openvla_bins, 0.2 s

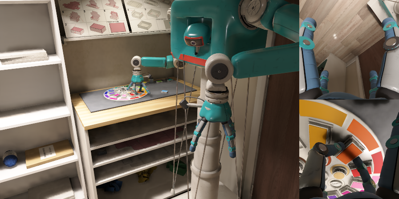R -79 -52 1609, 4 94 35, -52 32 -79, 25, tips 0 -19 123, 90 0 114, 0 19 123, -92 0 112. L 184 120 665, 4 94 35, -44 -30 85, 126, tips 0 73 123, 73 0 123, 0 -73 123, -73 0 123. Base. Camera 550, -4 -94 -35

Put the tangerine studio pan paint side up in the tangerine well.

128 128 128 128 128 128 20 128 127 128 126 128 129 128 130 128 128 128 128 128 128 128 128 128 128 255 128 128 128 128 128 128 128 128 128 128 128 128 128 128 128
